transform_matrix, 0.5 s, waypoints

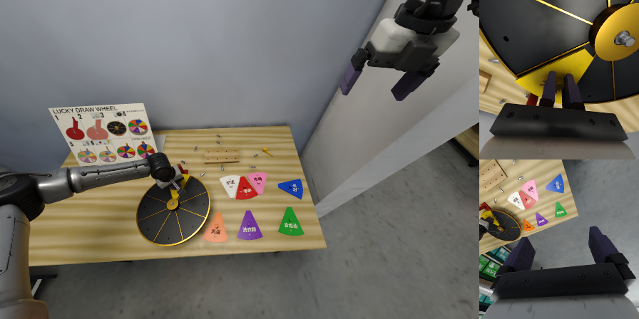R 582 -202 546, 0 0 -100, 0 -100 0, 94. L 479 353 75, 4 1 -100, -70 72 -2, 15. Base. Head 11 56. Camera 230 13 738, 55 10 -83, 18 -98 0
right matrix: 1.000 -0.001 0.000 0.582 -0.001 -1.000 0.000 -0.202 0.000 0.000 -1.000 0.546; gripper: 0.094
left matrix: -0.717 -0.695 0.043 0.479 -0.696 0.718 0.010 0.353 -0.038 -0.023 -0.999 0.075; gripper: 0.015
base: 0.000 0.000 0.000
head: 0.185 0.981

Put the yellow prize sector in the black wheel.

right matrix: 1.000 0.000 0.000 0.582 0.000 -1.000 0.000 -0.201 0.000 0.000 -1.000 0.546
left matrix: -0.718 -0.696 0.013 0.475 -0.696 0.718 0.004 0.352 -0.012 -0.006 -1.000 0.068; gripper: 0.009
